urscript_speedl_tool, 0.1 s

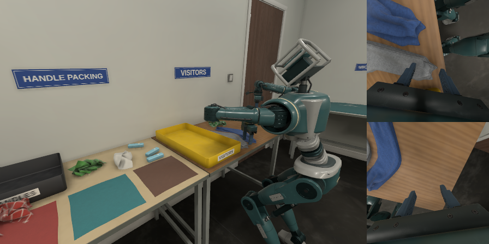R 612 336 1376, -1 100 0, 37 0 93, 61. L 416 461 1017, 0 100 6, 20 6 -98, 59. Base. Camera 1287, -1 30 95, 100 2 0

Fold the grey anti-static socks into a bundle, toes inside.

speedl(in_tool([0.000, 0.000, 0.000, 0.00, 0.00, 0.00]), a=5) # right
rq_move(115) # right
speedl(in_tool([-0.009, 0.008, 0.061, 0.00, -0.01, -0.17]), a=5) # left
rq_move(118) # left
set_base([0.000, 0.000, 0.00])
